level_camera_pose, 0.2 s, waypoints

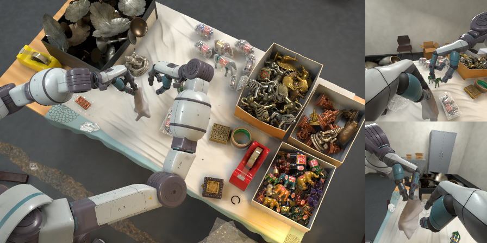R -169 1419 758, -44 87 -21, -60 -11 79, 14, tips 21 34 154, 23 82 155, 9 54 93. L -260 1404 738, 46 87 -20, -39 0 -92, 0, tips 21 -48 155, 25 -66 155, 9 -56 79. Camera 1680, -4 92 39, 100 4 0
R458855440456587479440489579014t500500500i500500500m500500500 L435851435546587480461500408000t500500500i500500500m500500500

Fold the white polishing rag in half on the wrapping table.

R458855440456587479440489579013t500500499i500499499 L435851435546586480461500408000t502479493i503517494
